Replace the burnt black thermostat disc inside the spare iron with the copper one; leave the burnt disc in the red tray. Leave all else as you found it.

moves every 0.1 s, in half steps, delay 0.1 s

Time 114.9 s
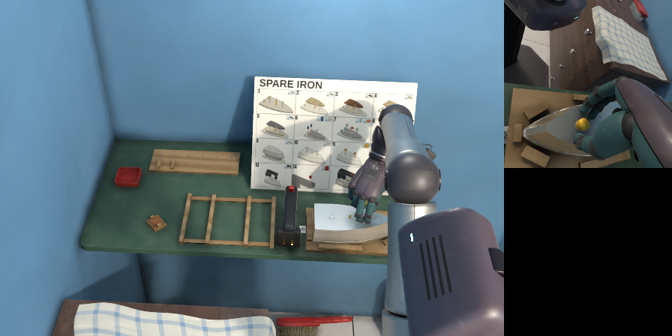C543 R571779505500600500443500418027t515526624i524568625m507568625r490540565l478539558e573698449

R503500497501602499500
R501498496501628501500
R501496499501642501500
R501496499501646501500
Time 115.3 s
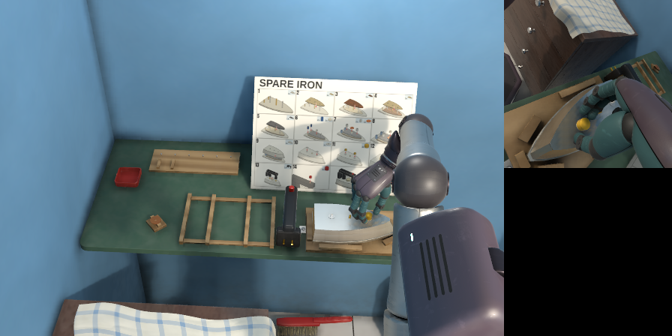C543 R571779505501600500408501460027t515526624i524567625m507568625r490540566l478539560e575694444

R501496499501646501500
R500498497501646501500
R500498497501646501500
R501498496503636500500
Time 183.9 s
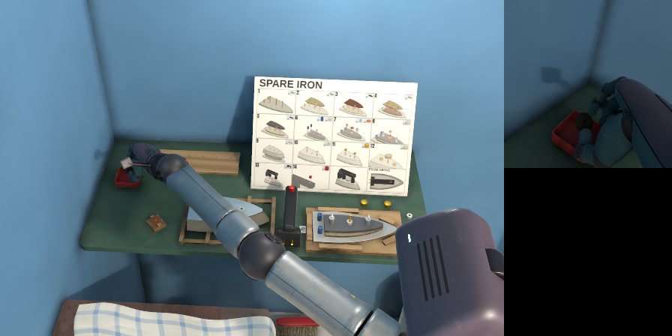C543 R416789554448583518480468593011t517528607i518564608m507544566r490542559l479541553e506753450

Rt500501500i500499500
Rt500499500i500501500
Rt499496501i499503500
Rt499495500i499505500
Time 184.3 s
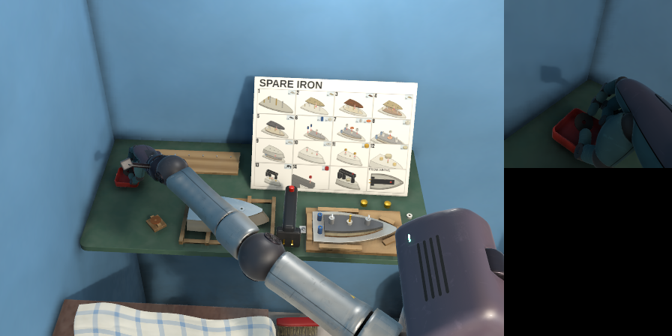C543 R416789554448583517481469593012t517528607i518564608m507544566r490542559l479541553e506754450

Rt500497500i499505500m500499503r500500502l500499502
Rm500500505l500499504
Rt501501499m500500506
Rm500500505r500500502
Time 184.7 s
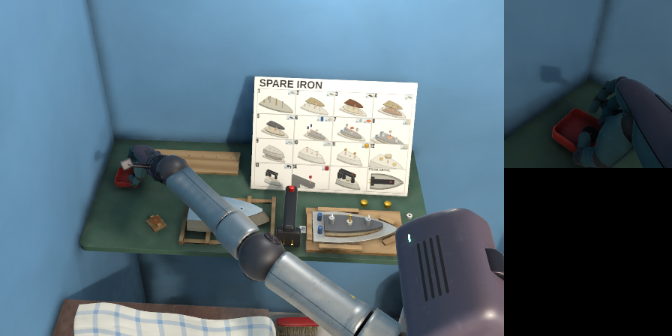C543 R416789554448584517481469593018t517524607i517570608m507544569r490542561l478540556e506754450

Rl500500502
Rm500500502r500500502
Rr500500502
hold
Rr500500502l501499501
hold
R508488494t500498500i500501499r500499501
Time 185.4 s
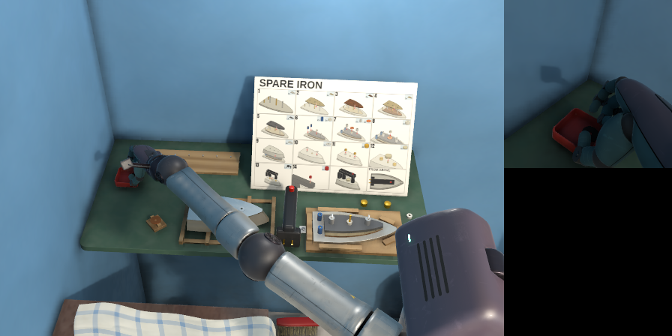C543 R416789554448584517481469593017t517525606i517570608m507544574r490541564l479540559e506754450

R518472486501498499500r500499501
R527460470504488493500i500501500e494428462
R533464457512470484500e508404464
R537478444518452473500
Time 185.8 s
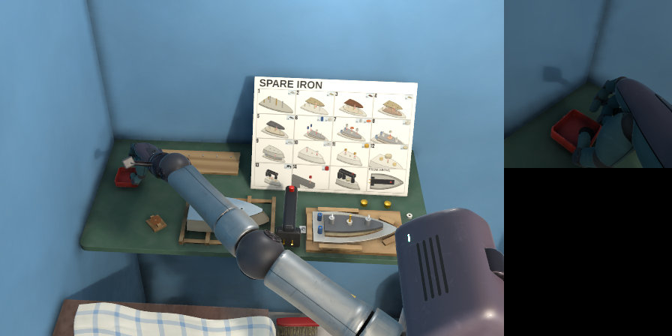C543 R418785551449584517477468592019t517523606i517571607m507544574r490540565l479539559e505748447

R536490436522438466500
R536494427526426462500
R535494422525418460500
R537492420523412462500
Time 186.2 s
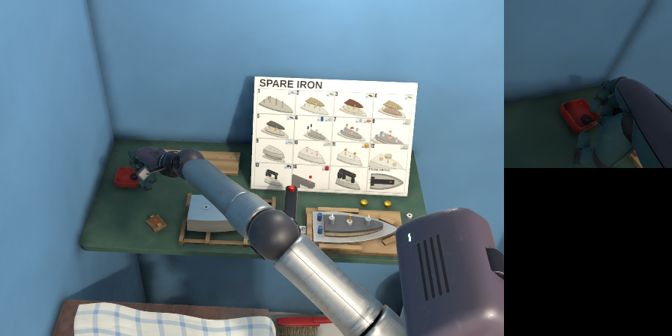C543 R424784541460591512443465574020t517523606i517571608m507544574r490540566l479539559e511731445

R537492420521410462500
R540494423516408464500
R541494421511406464500
R541496424507406466500e509524529
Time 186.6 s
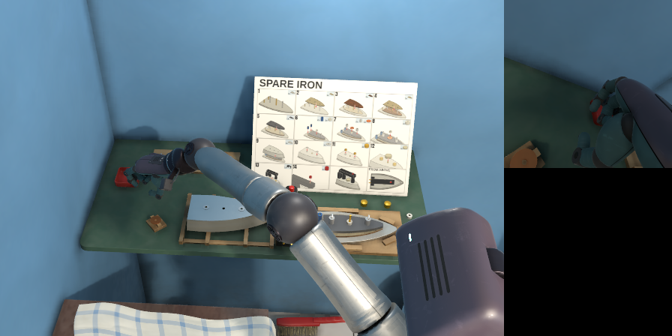C543 R430784527475597506409475533020t517523606i517571608m507544574r490540566l479539559e520722449

R541500427502408467500e499542531
R537508434501418472500e490552532
R531518450499438477500
R524522468498458485500
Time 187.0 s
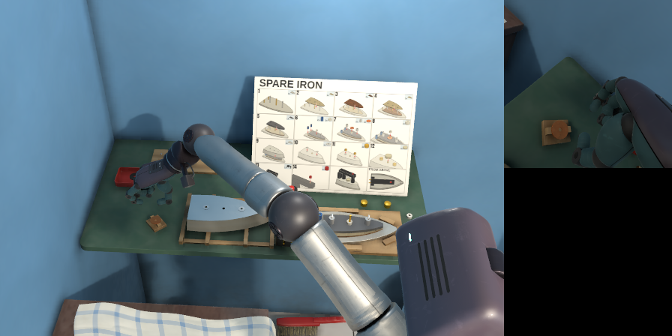C543 R436784516490600500402490485020t517523606i517571608m507544574r490540566l479539559e521726453

R515518484
R509510492
hold
hold
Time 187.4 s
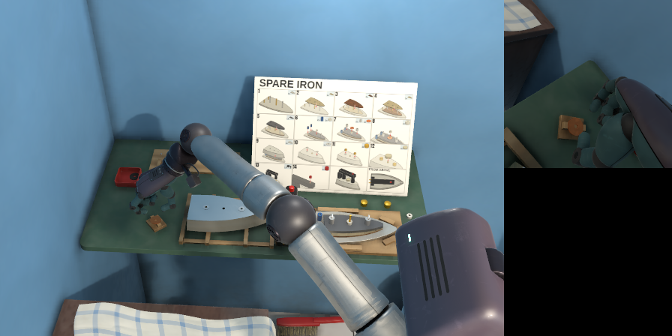C543 R438786513495600499404495472020t517523606i517571608m507544574r490540566l479539559e520731455

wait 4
R500500500
hold
hold
hold
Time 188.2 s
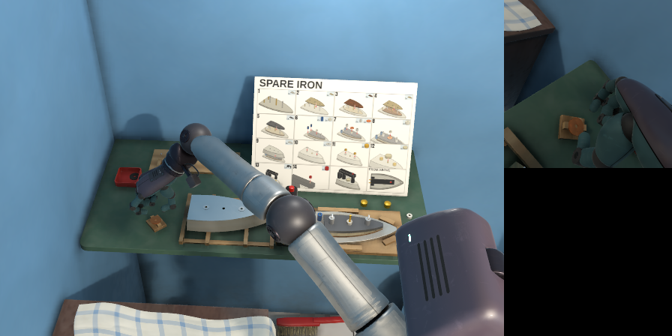C543 R438787513496600498404495472020t517523606i517571608m507544574r490540566l479539559e520731455

hold
R504512498
R503526497
R503536497
R503538497
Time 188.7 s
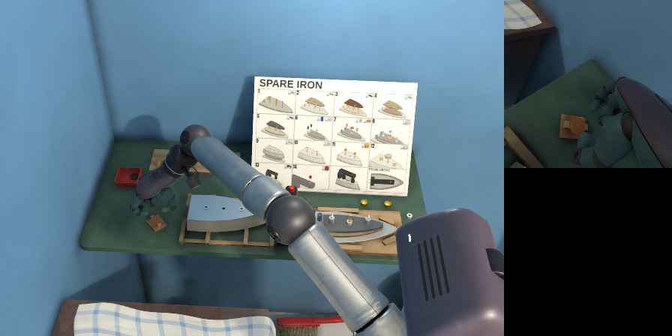C543 R438788513496600498404495472020t517523606i517571608m507544574r490540566l479539559e520731455

R503526500
R503514500
hold
Rt500505500i500495500
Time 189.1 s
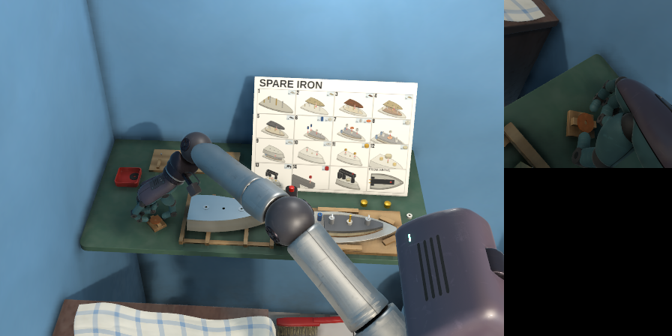C543 R438793512496600498404495472020t517523606i517571608m507544574r490540566l479539559e519732456

hold
Ri500495500
Ri500495500
Rt500501500i500495500
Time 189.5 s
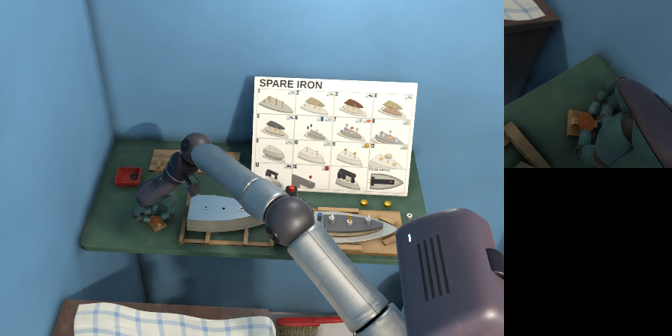C543 R438794512496600498404495472013t517527606i517566608m507544574r490540566l479539559e519732456

Rt501502500i501495500
Rt500499500i500499499
Rt500502499i501497498m500500498r500500498l500500498
Rm500500497r500500497
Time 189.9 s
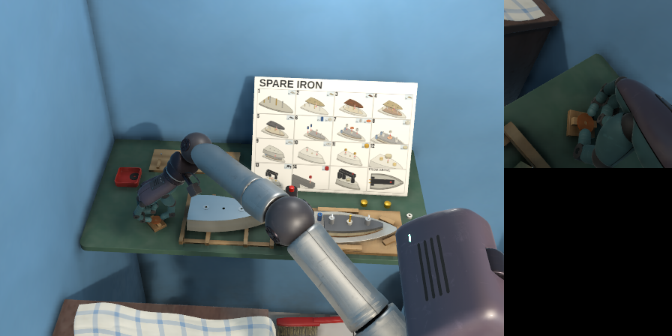C543 R438794512496600498404495472012t517527607i518563608m507544574r490540566l479539559e519732456

Rt500504499i501496499m500500497l500500497
Rm500500497r500500497
Rm500500497r499500497l501501498
Rm500500497l501501498
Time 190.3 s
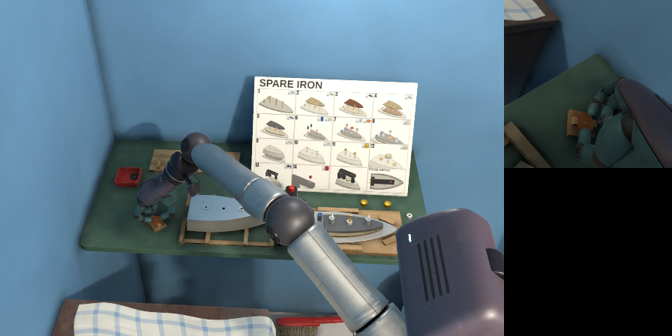C543 R438794512496600498404495472011t518528607i518564608m507544571r491540562l479539556e519732456

hold
Rm500500498r500501498l500501498
R503484497
R503456497
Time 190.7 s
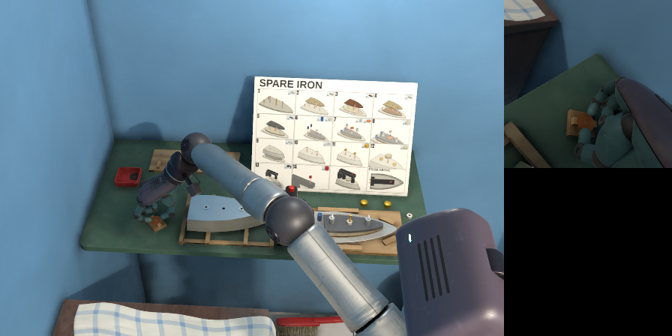C543 R438794512496600498404495472011t518528607i518564609m507544567r490541559l479541554e519732456

R513424498
R528400498500506500500
R561404498500514500500
R598426496500524500500
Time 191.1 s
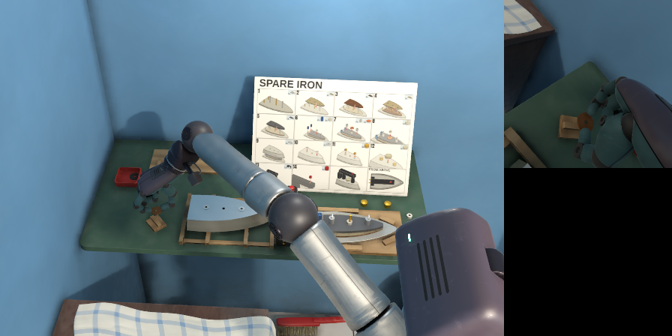C543 R440782512496600498404495473011t518528607i518564609m507544567r490541559l479541553e521728455

R631452494501530499500e567372431
R655476491501536499500e576376423
R671488489501540499500e581390422
R679496489499544499500e585404426
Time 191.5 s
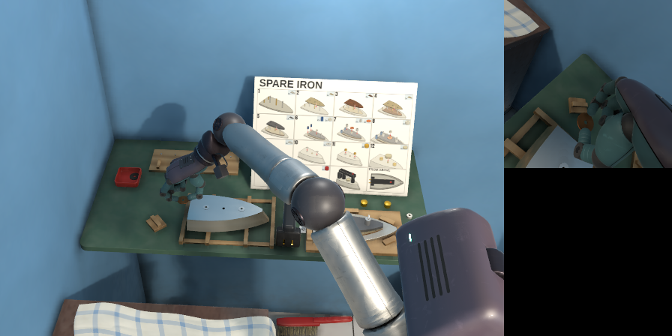C543 R460774512496600500401496490011t518528607i518564609m507544567r490541559l479541553e531709445

R682500488499544499500e582420429
R682500488499544499500
R682502488499544499500
R682500488499544499500
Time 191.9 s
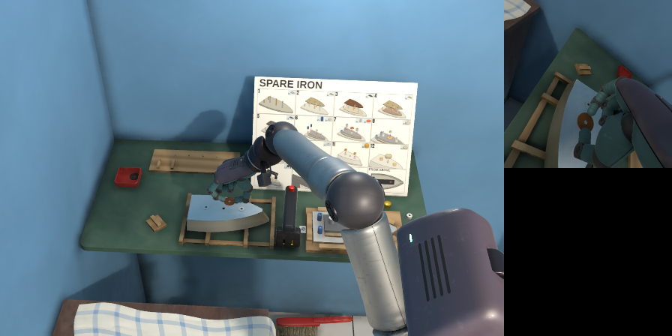C543 R489774510496600501401495515011t518528607i518564609m507544567r490541559l479541553e545694433

R682500488500544500500
R681500490501544499500
R679500489501542499500
R681500490499544499500
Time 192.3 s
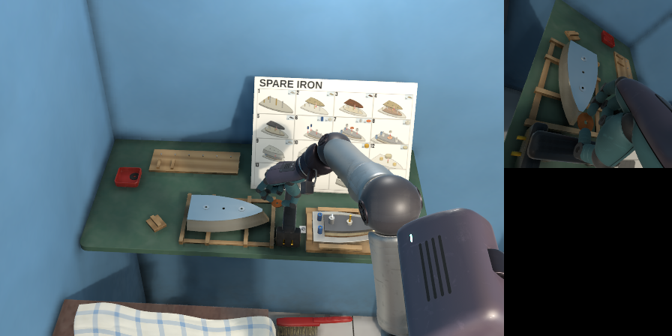C543 R519774509496600502408495539011t518528607i518564609m507544567r490541559l479541553e557687423

R679502489499544499500
R675506490500542500500
R659516490500538500500
R623532492500530500500
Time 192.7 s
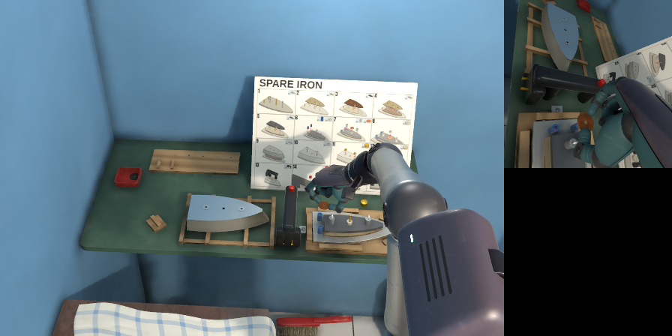C543 R547775508496600503420495560011t518528607i518564609m507544567r490541559l479541553e565684416

R580540494499520499500
R541532496
hold
hold
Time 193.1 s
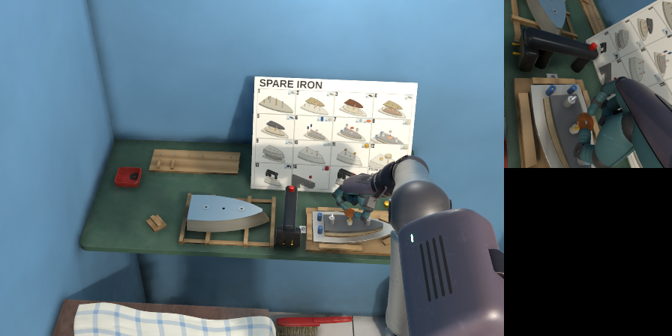C543 R560780507496600503427496568011t518528607i518564609m507544567r490541559l479541553e567684417

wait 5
R499498499
hold
hold
R500500500
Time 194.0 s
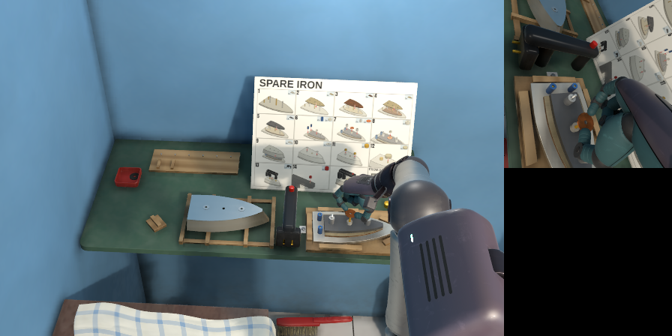C543 R560781507497600503427496568011t518528607i518564609m507544567r490541559l479541553e567684417

hold
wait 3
R503500500501500501500
R503504500
R501508499
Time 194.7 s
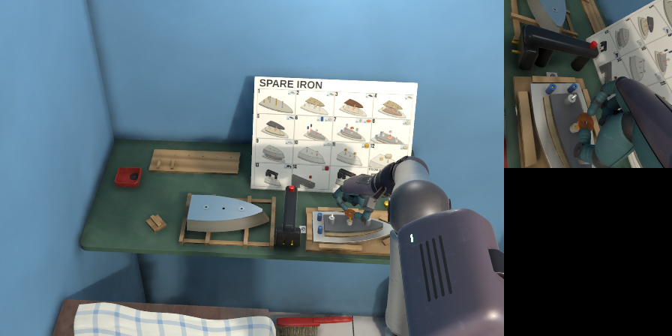C543 R560781507497600503427496568011t518528607i518564609m507544567r490541559l479541553e567684417

R501512499
R501512499
R501514499
R501498499
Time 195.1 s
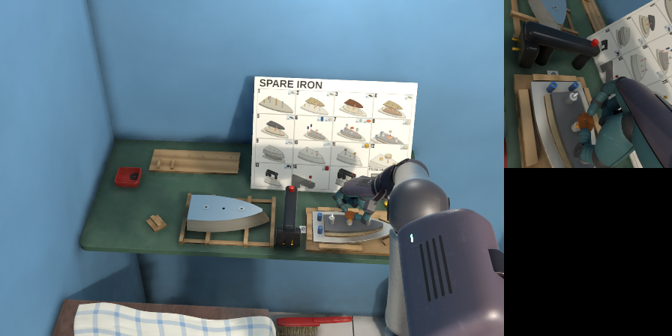C543 R560783507496600503427495568011t518528607i518564609m507544567r490541559l479541553e567684418

hold
hold
hold
hold
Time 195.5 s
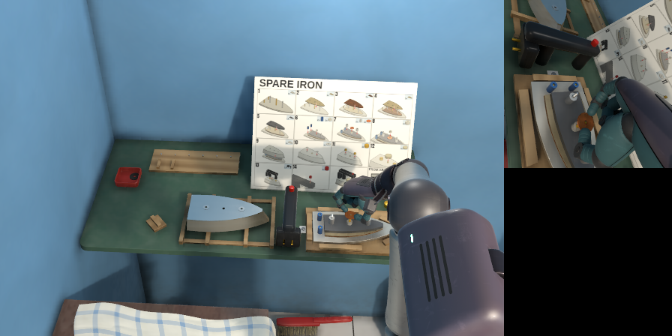C543 R560782507496600503427495568011t518528607i518564609m507544567r490541559l479541553e567684418

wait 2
R499500499
R499502499
R499504499
R500504497
hold
R501504499
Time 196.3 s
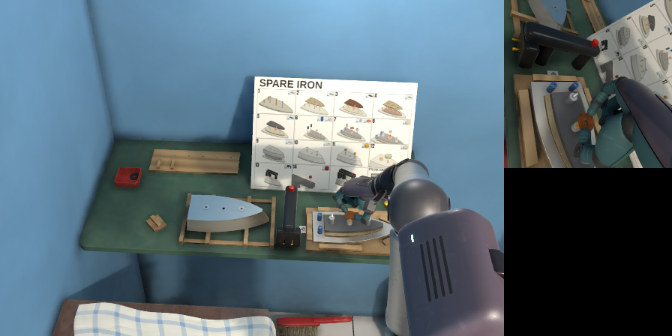C543 R560782507496600503427495568011t518528607i518564609m507544567r490541559l479541553e567684418

R501502499
R503500500
R501498501
hold
R500500500
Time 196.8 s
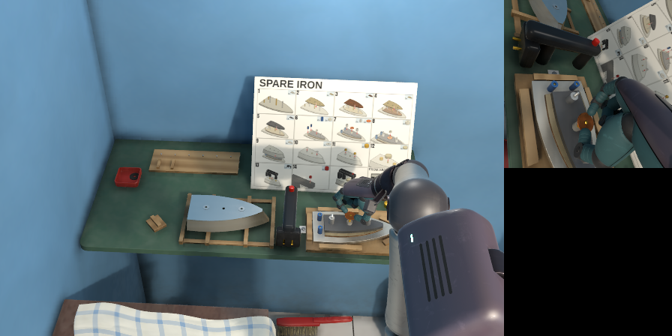C543 R560783507496600503427495568011t518528607i518564609m507544567r490541559l479541553e567684418

R499502499
hold
R499504499
hold
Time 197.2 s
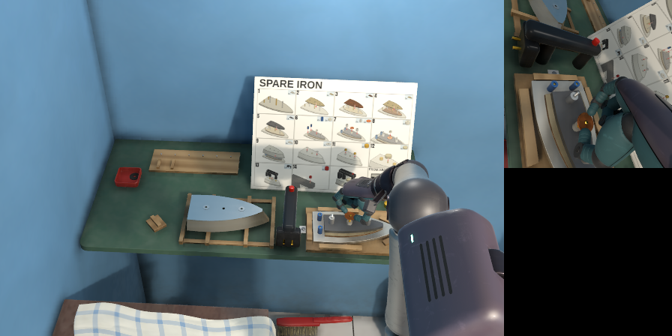C543 R560783507496600503427495568011t518528607i518564609m507544567r490541559l479541553e567684418

R501504499
hold
hold
hold
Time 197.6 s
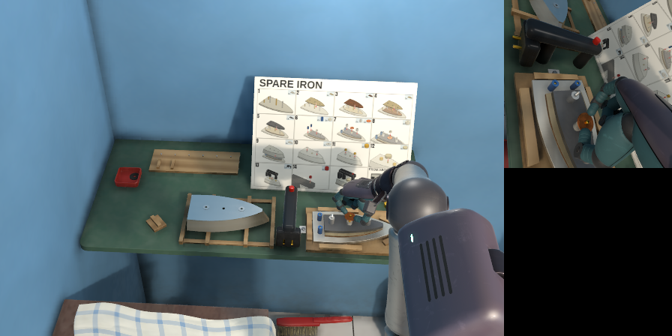C543 R560784507496600503427495568011t518528607i518564609m507544567r490541559l479541553e567684419

hold
R500502500
R500506500
R501508499
R501510499
R501512499
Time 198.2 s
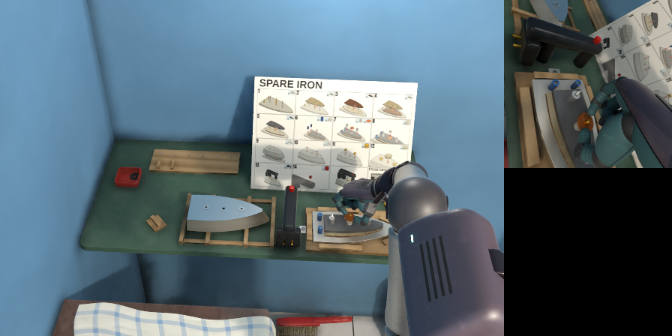C543 R560785507496600503427495568011t518528607i518564609m507544567r490541559l479541553e567684419

R501512499
R501512499
R500510500
R500508500
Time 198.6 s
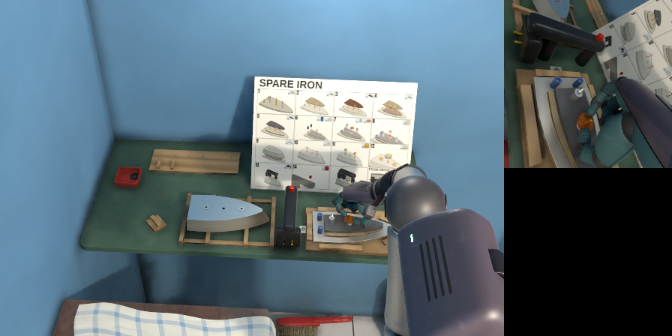C543 R560787507496600503427495568011t518528607i518564609m507544567r490541559l479541553e566685421

hold
hold
hold
Rt500501499i500497498
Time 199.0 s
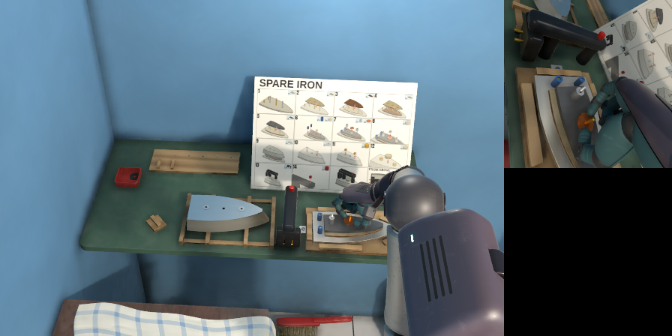C543 R560788507496600503427495568011t518528607i518564609m507544567r490541559l479541553e566685421

Rt500501500i500499500
Rt500498500i500502500
R501500499t500496500i500504500
Rt499493500i499508500m500500501r500500501l500500501
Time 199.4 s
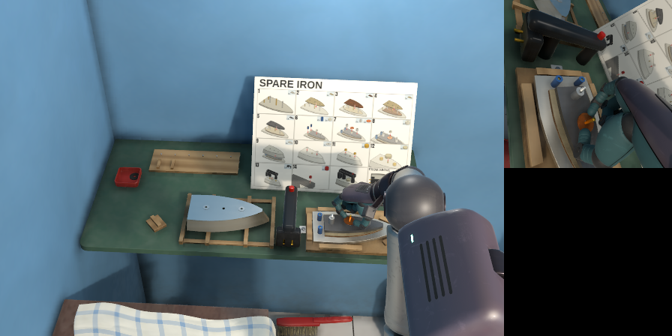C543 R560788507496600503427495568013t518526607i518565609m507544567r490541559l479541553e566685421

Rt499496500m500500504r500500502
Ri499504499m500500506l500500503
Rr500500502l500500503
R501492499i500500499m500500504r500500502l501498503
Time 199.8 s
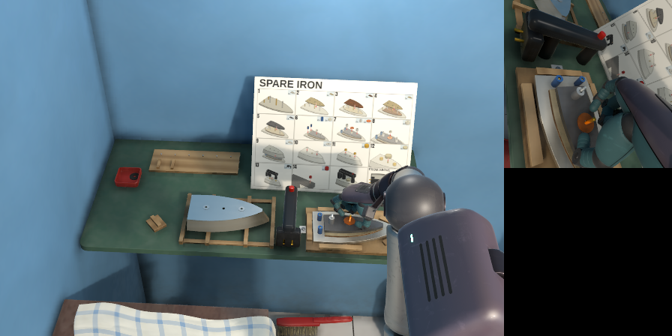C543 R560788507496600503427495568020t517522607i517571608m507544571r490541561l478541555e566685421

R501468499r500500502l501498503
R503440500500502500500t501506499i501495500r500499505l501499503
R511410502500506500500r500499504
R532398507500516500500t500504499i500495500l500500501
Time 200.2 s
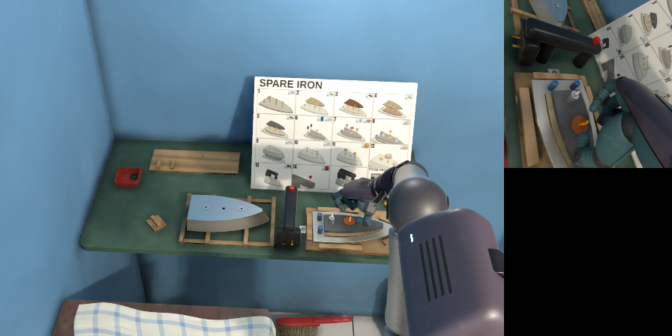C543 R561782507496600503428495569017t517525607i517569608m507544574r490540565l479539559e567684419

R572408519500534500500t500502500i500496500
R611432529500552500500
R644460540500568500500t500501500
R657486544500576500500t500499499i500498499
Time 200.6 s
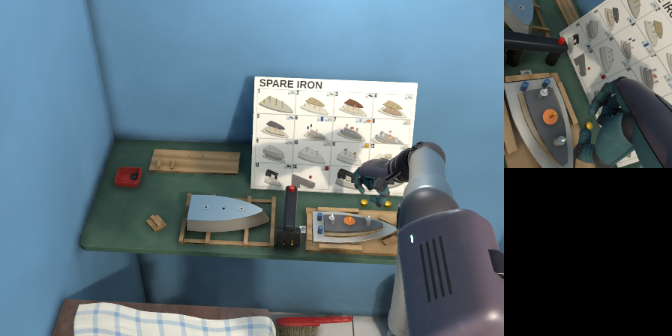C543 R575768511497600504447495584011t517528606i518564608m507544574r490540566l479539560e570683411

R654514544500576500500t500499500i500501500
R638544538501566499500t500501500i500499500
R601580528500548497500t500503499i500497499m500500497r500500497l500500498
R562604515500530497500t500503499l501500497
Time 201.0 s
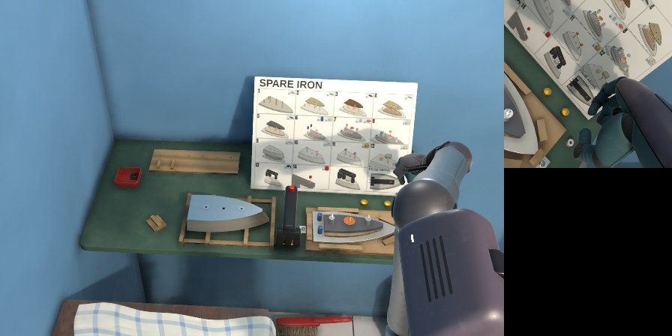C543 R596771518498600505479495598010t517529606i518564608m507544574r490540566l479539560e569684417

R530610505t500500501i500501500m500500501r500500501l501500500
R513594501t500499501r500500502l500500502e502520558
R504562498l500500502
hold
